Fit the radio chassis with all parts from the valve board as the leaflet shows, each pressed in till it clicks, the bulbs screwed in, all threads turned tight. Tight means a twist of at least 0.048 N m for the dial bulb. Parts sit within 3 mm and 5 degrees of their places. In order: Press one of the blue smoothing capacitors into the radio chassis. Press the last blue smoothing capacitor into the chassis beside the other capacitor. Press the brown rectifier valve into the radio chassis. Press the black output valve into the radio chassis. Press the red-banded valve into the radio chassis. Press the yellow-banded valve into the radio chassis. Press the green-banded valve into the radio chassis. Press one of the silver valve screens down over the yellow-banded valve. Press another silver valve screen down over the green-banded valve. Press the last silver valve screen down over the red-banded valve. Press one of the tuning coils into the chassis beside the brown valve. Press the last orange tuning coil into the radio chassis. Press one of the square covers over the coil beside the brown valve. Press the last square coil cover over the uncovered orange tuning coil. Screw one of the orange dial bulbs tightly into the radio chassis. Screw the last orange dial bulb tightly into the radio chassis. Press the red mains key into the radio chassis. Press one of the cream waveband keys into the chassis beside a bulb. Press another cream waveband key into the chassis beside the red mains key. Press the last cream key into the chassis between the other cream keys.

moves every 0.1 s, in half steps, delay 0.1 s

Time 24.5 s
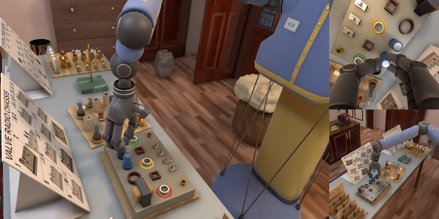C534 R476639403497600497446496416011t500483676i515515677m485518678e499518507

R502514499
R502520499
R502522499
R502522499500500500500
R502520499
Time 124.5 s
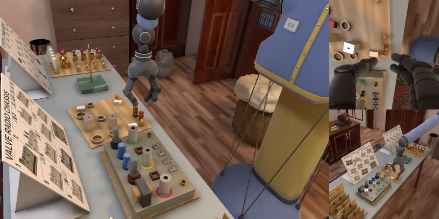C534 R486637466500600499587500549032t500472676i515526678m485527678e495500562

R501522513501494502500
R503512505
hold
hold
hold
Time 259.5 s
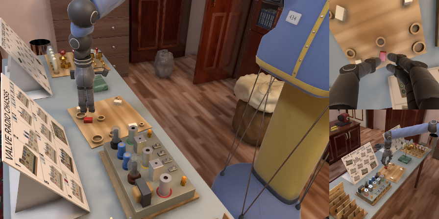C534 R433644461501600500514500401013t500481677i515517678m485517678e489524548

R499514503
hold
hold
R503502498t500497500i500503500m500504500
R503510498499498503500t500493500i500507500m500507500
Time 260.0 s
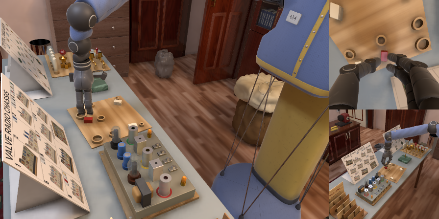C534 R433647462500600500512500401014t500481677i515518678m485517678e489526549

R503516498t500494500
R502520499
R502524499
R504524500
R504522500
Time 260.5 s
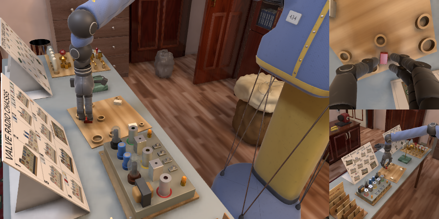C534 R433654461500600500513500401026t500475677i515524678m485524678e489530548

R502516499
R502510499
R503504501
R503500501
hold
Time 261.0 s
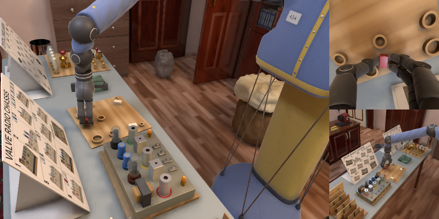C534 R433657461499600499513500401026t500475677i515524678m485524678e489532548

hold
Rt500505500i500496500m500496500
Rt500506500i500495500m500495500
Ri500495500m500495500
Rt500501500i500499500m500498500
Rt500512495i500492497m500491497
Rt500523489i500483493m500483493
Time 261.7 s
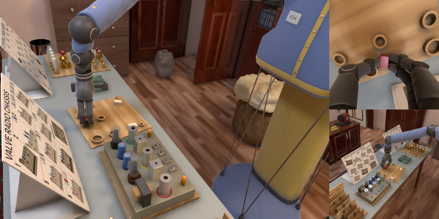C534 R433657461499600499513500401019t500479677i515521679m485520679e489532548

R503496501t500531483i500476489m500476489
R502484499t500529485
R503470498i500476490m500476490
R505452497500498500500e500474493
R509438495500494500500
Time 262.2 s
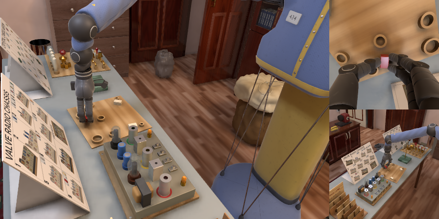C534 R433653462499600500513500401015t500482675i515520678m485519678e489529549

R521428484500478500500
R538430474502462499500
R544430461502448499500
R553444456502438499500e510454469
R558458456500436500500e512460468
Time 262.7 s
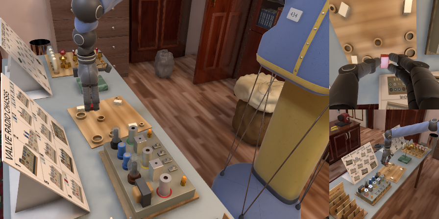C534 R441635454500600500545500411015t500482675i515520678m485519678e490515546

R558466456500436500500e509468467
R556470457502436499500e507472464
R557476454501436497500e508474461
R558486453501436497500e509480460
R557484454500436500500e510476462
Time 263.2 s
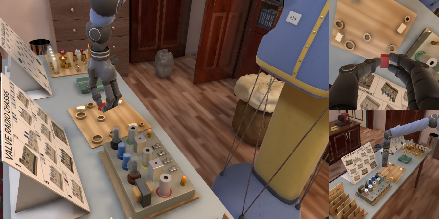C534 R456628442500600500589500454015t500482675i515520678m485519678e493505538

R558486456500436500500e512478461
R558486456500436500500e511480459
R557488454500436500500e512482456
R556490457499438498500e514482455
R558494456499436498500
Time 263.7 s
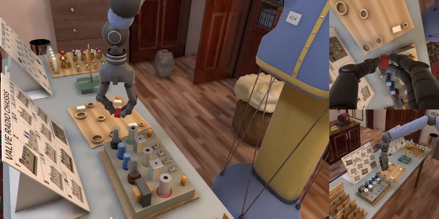C534 R471625429500600500599500514015t500482675i515520678m485519678e496498527

R557492454500436500500
R556494457500438500500t500528486m500475489
R558494456499436498500
R556494457500436500500e521480449
R557496454500436500500e526478444
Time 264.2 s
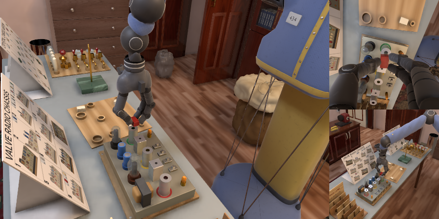C534 R484624418500600500576500565015t500482675i515520678m485519678e500493517

R557498454500436500500e527482446
R555500455499438498500e524486449
R556502457499438498500
R559506457500436500500
R558510456498436501500
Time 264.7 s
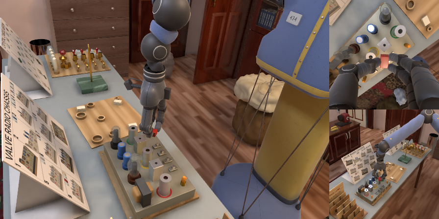C534 R499625405500600500524499597015t500482675i515520678m485519678e508487502

R555512455498436501500
R551520460500442500500
R546528464499448498500
R539538471499460498500
R526544481500472500500
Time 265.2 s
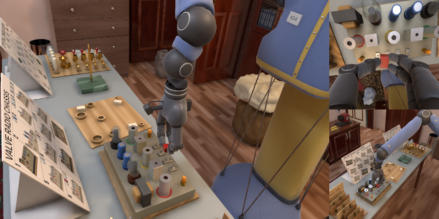C534 R514631393500600500464500593015t500482675i515520678m485519678e516487485

R516538488498484501500
R509526495498494501500e493532492
R504512500
hold
hold
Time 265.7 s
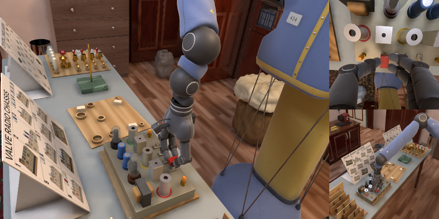C534 R516639391500600500454500589015t500482675i515520678m485519678e516491483

hold
R501502495503500501500
R502506492506500503500
R504506495506500503500t500527487
R503506498503500501500
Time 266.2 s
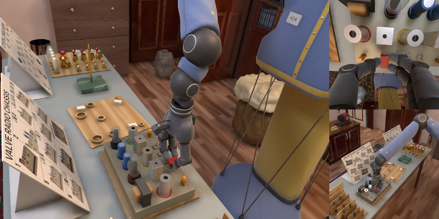C534 R517640390499600503454497589015t500482675i515520678m485519678e518492479

R502504499
R501504502
R503506501
R503506498
hold
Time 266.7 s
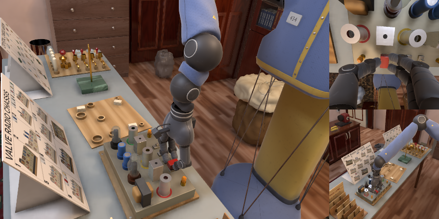C534 R517642390499600504454496589015t500482675i515520678m485519678e518494478

R503500501
R503498501
hold
R502498499
R502502499e495518499
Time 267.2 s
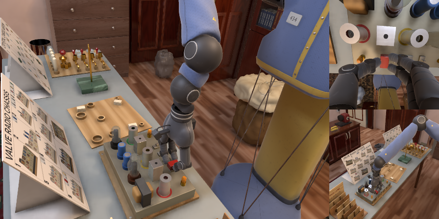C534 R517643390499600504454496589015t500482675i515520678m485519678e518494478

R502508499e489528501
R503510501e488532500
R504512500e488532500
R503514501e492528498
R503516501
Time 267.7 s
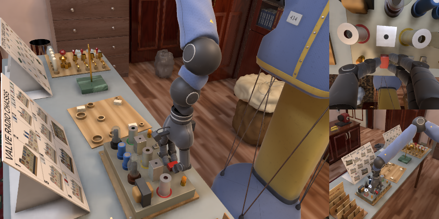C534 R516644390499600503454496589015t500482675i515520677m485519677e515499479

R503518501
R503516501t500529485m500477490
R502508499
R502500499
R503494501
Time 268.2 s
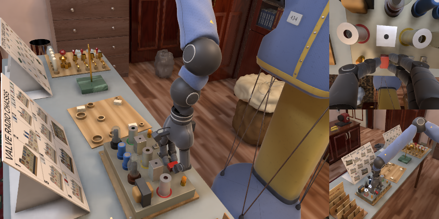C534 R517645390499600504454496589015t500482675i515520677m485519677e515499479

R503490501
R502490499
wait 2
Rt500515494i500488496m500488496
Rt500500499i500499500m500499500
Rt500499500i500501500m500501500
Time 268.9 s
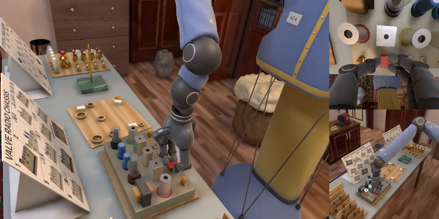C534 R516644390499600504454496589017t500481676i515520678m485520678e515499480

Rt500498500i500503500m500502500
Rt500497499i500503499m500503499
Rm500503499
Rt500498500
Rt500498501i500501500m500502500
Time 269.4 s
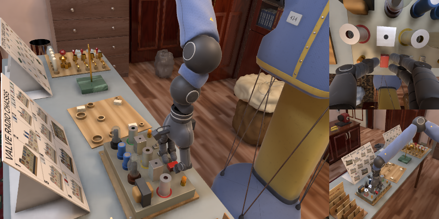C534 R516643390499600504454496589025t500477675i515524677m485524677e515498480

R503492501t500498501
R503480501t500498501i500501501
R500466507m500501501
R492454518
R479456540500502500500t500499500
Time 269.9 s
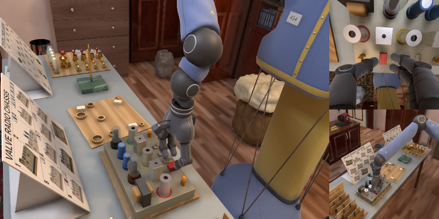C534 R516638391499600503454496589028t500474676i515525678m485525678e515495482

R463464567
R449482589499502498500
R442492600499504498500e460486592
R441500605e464490594
R442504607500502500500e465496596
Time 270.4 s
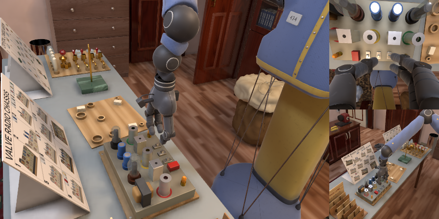C534 R503632413499600502457498590029t500474676i515525678m485526678e507488502

R440510608500504500500e468502597
R441512603499504498500e472506592
R444518599e466528598
R447522593498502501500e457564610
R457530578e460588603
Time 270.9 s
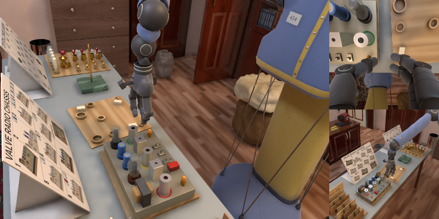C534 R485637445500600500459500591029t500474676i515525678m485526678e496493537

R467536563500502500500e470586580
R479534540e481558543
R490528519
R499520505
hold
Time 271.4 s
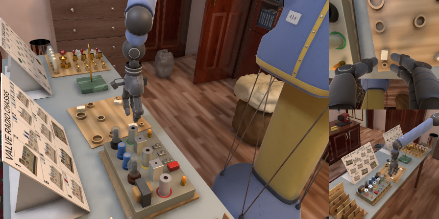C534 R479646455500600500460500592029t500474676i515525678m485526678e492506549

R503498501
hold
hold
R501510497500502500500
R499526498
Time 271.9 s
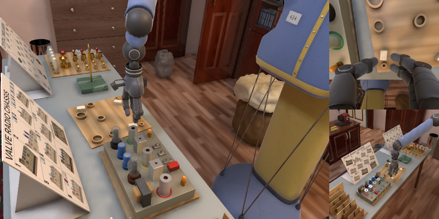C534 R479648456500600500460500592029t500474676i515525678m485526678e492507549

R499532498500502500500
R502532499
R502524499
R503518498
R504510500
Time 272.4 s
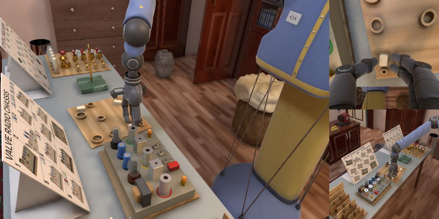C534 R478655455500600500461500592029t500474676i515525678m485526678e491512547

R503504501
hold
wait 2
Rt500505500i500494500m500494500
hold
Ri500494500m500494500
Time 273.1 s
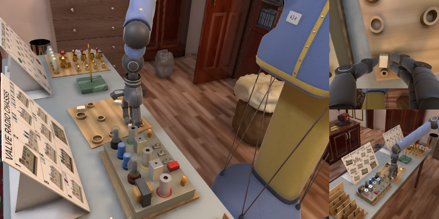C534 R479657455500600500461500592025t500476676i515523678m485523678e490513547

Rt500505500i500494500m500494500
Rt500501500i500499500m500499500
Rt500511496i500491497m500491497
Rt500523489i500483492m500482492
Rt500531484i500476489m500476489
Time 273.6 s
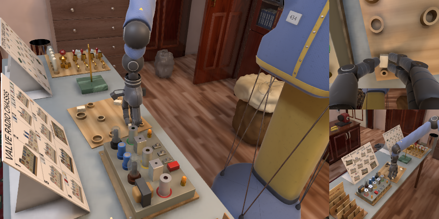C534 R479657455500600500461500592017t500479676i515518678m485519678e490513547

R503492498t500529485
R503480498i500476489m500476489
R503464498500502500500t500529486
R505448497500506500500
R507440492500518500500
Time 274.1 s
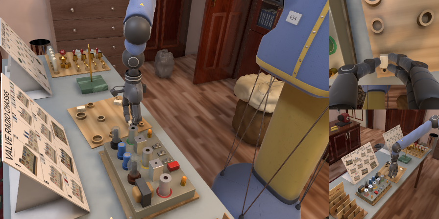C534 R479650455500600500463500593015t500480675i515518678m485518678e491509549

R511444482500536500500e505480497
R516454475502552499500
R521464472502560499500
R520472470500562500500
R522480469500564500500
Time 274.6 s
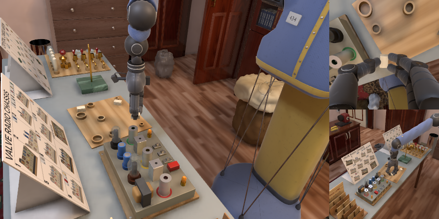C534 R483639449500600499510501599015t500480675i515518678m485518678e492507547

R522484469500564500500
R523486471503564501500e499514475
R521488472503564501500e500512472
R520490470500562500500e499518478
R522492469500564500500e497522479
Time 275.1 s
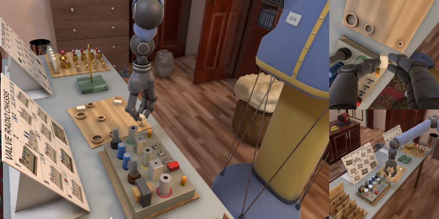C534 R488636441500600500566500575015t500480675i515518678m485518678e491510541

R522494469500564500500e499516475
R520494470500562500500e506490467
R521494472501562502500e507492468
R522492469501564502500e503510473
R521498472500564500500e499518475
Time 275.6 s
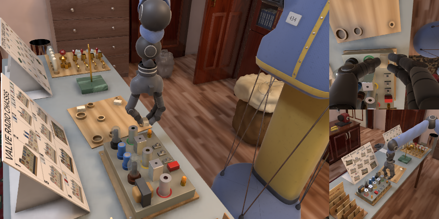C534 R492635433499600500596500529015t500480675i515518678m485518678e492510535

R520496470500564500500e507492468
R521498472500562500500e509492467
R523496471500562500500e502514476
R520496470500564500500e501518474
R520502470500564500500e508498466
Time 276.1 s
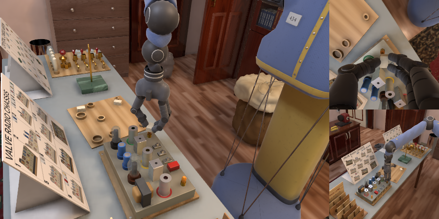C534 R498634424500600500593500462015t500480675i515518678m485518678e494511525

R521502472500562500500e509496467
R521500472500560500500e503514473
R518504476500556500500e501520478
R515506478498546501500e507500473
R515508482500538500500e508496474
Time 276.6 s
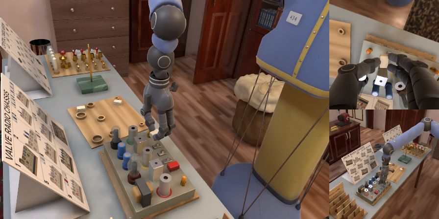C534 R502637417500600500560500420015t500480675i515518678m485518678e495511518

R511506487500528500500e503506482
R507514492500518500500e501518490
R504512495498510501500
hold
hold
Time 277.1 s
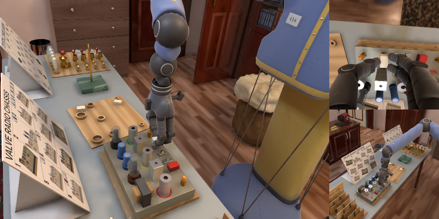C534 R503639415500600500546500411015t500480675i515518678m485518678e496513515

hold
hold
R503504501498502497500
R504508502495502496500
R504506502496502498500
R503504501
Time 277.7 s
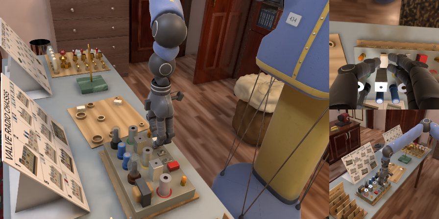C534 R504641415502600498545497411015t500480675i515518678m485518678e495514518

R503504498
R503504498
R502504499
R501506502
hold
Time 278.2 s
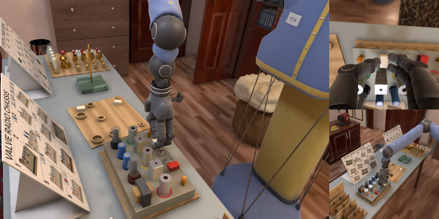C534 R504642415502600497545497411015t500481675i515518678m485518678e495515518

R503506501
hold
hold
R501500502
R501492502
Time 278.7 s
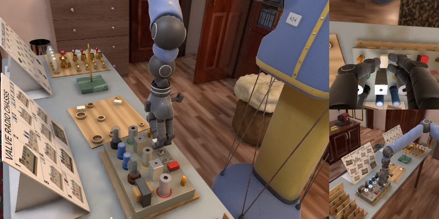C534 R504642415502600497545497411015t500481675i515518678m485518678e495515518

R503488501
R503486498
R503490498
hold
hold
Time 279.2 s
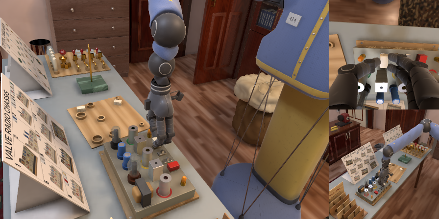C534 R504640415502600497544497411015t500480675i515518678m485518678e495514518

hold
R503498501t500528487i500475489
R501500502498500501500
R503502501
R503504501
R503504498
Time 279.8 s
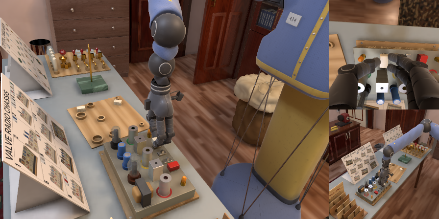C534 R504641416502600496544496411015t500480676i515518678m485518678e495515519

R503504498
R502506499
R502506499
hold
hold
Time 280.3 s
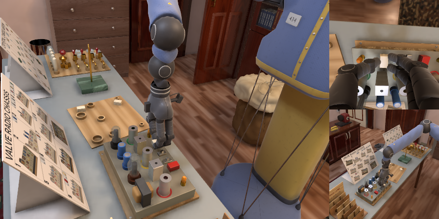C534 R504643416502600497545496411015t500480676i515518678m485518678e494516519

hold
R503502501
R503508501
R502512499
R503512498
R503516498
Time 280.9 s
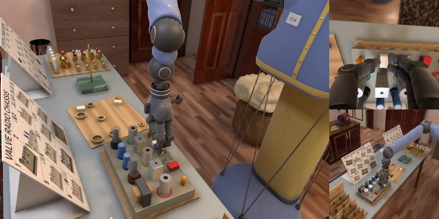C534 R504644416502600496545496411015t500480676i515518678m485518677e494518519

R502518499
hold
Rt500529486i500476490
R503508501
R503502501e500498500
R503496501
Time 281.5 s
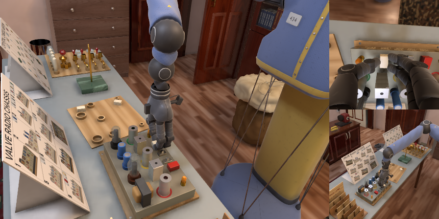C534 R504644416502600496545496411015t500480675i515518678m485518677e494517518

R504492500
R504490500
hold
hold
Rt500515494i500487496m500488496
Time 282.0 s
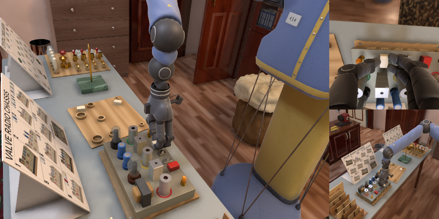C534 R504644416502600497545496411015t500480676i515518678m485518678e494517519

Rt500501500i500499500m500499500
Rt500499500i500501500m500501500
R502494499t500498499i500502499m500502499
Rt500497499i500503499m500503499
Ri500504500m500503500
Rt500498500i500504500m500504500
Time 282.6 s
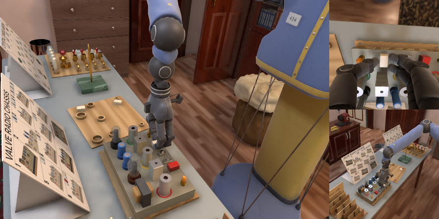C534 R504643416502600496545496411023t500476676i515521678m485521678e494516519

Ri500503500
R503492501t500499501m500502500
R504482500t500499501
R500468504500498500500t500499501
R494456513500494500500t500499500
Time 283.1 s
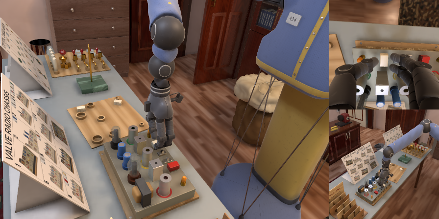C534 R504641416502600496545496411028t500474676i515525678m485525678e494514520

R482456533500486500500
R469466559502476499500e493470552
R453478580502468499500e491470569
R449486592501464502500e492476578
R444494599501460502500e492482583
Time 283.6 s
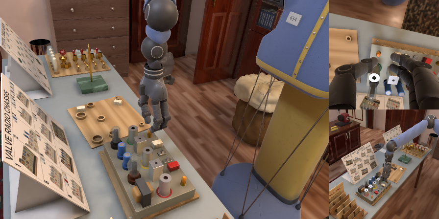C534 R495633431502600497562496422029t500473676i515525678m485525678e493506537

R445498601503458501500e496486581
R444502599503460501500e497488580
R444504599501460502500e500490576
R444504599501460502500e502492575
R445508601501460502500e503496574
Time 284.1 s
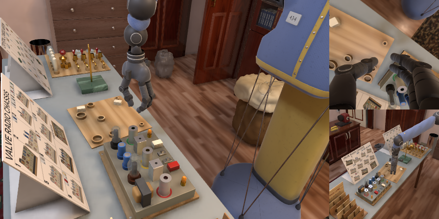C534 R479633459502600499588498452029t500473676i515525678m485525678e493501560

R444510599502460503500
R444514599502460503500e504526579
R448518594501462502500e504538579
R454522584501466502500
R463524567501472502500e503526546
